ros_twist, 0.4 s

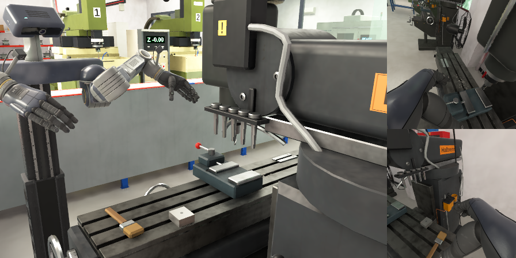R 497 -31 1420, -4 63 -78, 96 25 15, 96, tips 15 -12 123, 21 106 124, 4 106 125, -13 107 122, -28 104 102. L 327 477 1405, 72 -7 -69, -3 -100 7, 96, tips 15 12 123, 21 -106 124, 4 -106 125, -13 -107 122, -28 -104 102. Camera 1372 -223 1633, -78 56 -27, 58 81 0

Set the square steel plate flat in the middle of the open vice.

right_twist: {linear: {x: 0.001, y: -0.001, z: 0.000}, angular: {x: 0.00, y: 0.00, z: 0.00}}
right_gripper: {position: 0.096}
right_thumb: {thumb_x: 0.000, thumb_y: 0.000, thumb_z: 0.000}
right_index: {index_x: 0.000, index_y: 0.000, index_z: 0.000}
right_middle: {middle_x: 0.000, middle_y: 0.000, middle_z: 0.000}
right_ring: {ring_x: 0.000, ring_y: 0.000, ring_z: 0.000}
right_little: {little_x: 0.000, little_y: 0.000, little_z: 0.000}
left_twist: {linear: {x: 0.073, y: -0.091, z: -0.072}, angular: {x: 0.43, y: 0.36, z: -0.42}}
left_gripper: {position: 0.096}
left_thumb: {thumb_x: 0.000, thumb_y: 0.000, thumb_z: 0.000}
left_index: {index_x: 0.000, index_y: 0.000, index_z: 0.000}
left_middle: {middle_x: 0.000, middle_y: 0.000, middle_z: 0.000}
left_ring: {ring_x: 0.000, ring_y: 0.000, ring_z: 0.000}
left_little: {little_x: 0.000, little_y: 0.000, little_z: 0.000}
